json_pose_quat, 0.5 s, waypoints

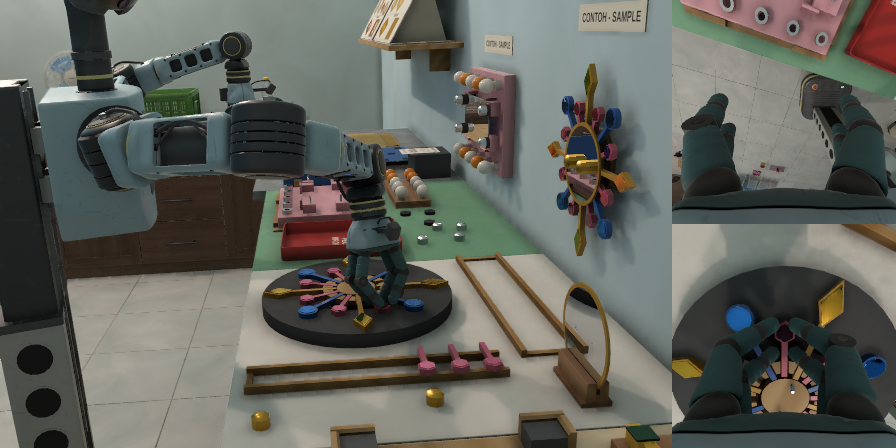R 451 -296 48, 2 -24 -97, -100 -9 0, 9, tips 19 -12 131, 19 12 131, -19 13 131, -19 -13 131. L 383 395 227, 0 0 -100, 0 -100 0, 112, tips 19 66 131, 19 -66 131, -19 -66 131, -19 66 131. Base. Camera 53 -1240 488, 31 90 -29, 94 -34 -4
{"right": {"position": [0.451, -0.296, 0.048], "rotation": [0.083, 0.732, -0.670, 0.090], "gripper": 0.009, "thumb": [0.019, -0.012, 0.131], "index": [0.019, 0.012, 0.131], "middle": [-0.019, 0.013, 0.131], "ring": [-0.019, -0.013, 0.131]}, "left": {"position": [0.383, 0.395, 0.227], "rotation": [0.000, 1.000, -0.001, -0.001], "gripper": 0.112, "thumb": [0.019, 0.066, 0.131], "index": [0.019, -0.066, 0.131], "middle": [-0.019, -0.066, 0.131], "ring": [-0.019, 0.066, 0.131]}, "base": [0.000, 0.000, 0.000]}

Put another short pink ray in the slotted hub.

{"right": {"position": [0.455, -0.315, 0.077], "rotation": [0.084, 0.720, -0.683, 0.088], "gripper": 0.016, "thumb": [0.018, -0.016, 0.131], "index": [0.019, 0.016, 0.131], "middle": [-0.019, 0.016, 0.131], "ring": [-0.019, -0.016, 0.131]}, "left": {"rotation": [0.000, 1.000, -0.001, 0.000]}}
